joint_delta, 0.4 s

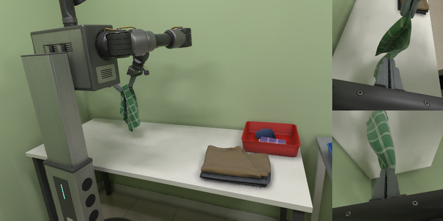R joints 91 22 -92 119 -60 -1 92, 422 -2 374, -4 48 -88, -100 -7 1, 2. L joints 84 47 -106 122 -30 0 71, 433 97 329, 3 -73 -69, -100 -5 0, 2. Torso joints 923. Base. Camera -716 -918 636, 82 49 -30, 49 -87 -8

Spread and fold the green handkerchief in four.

R585411469479391553603499 L412500503462624541414503 T505 B500500500
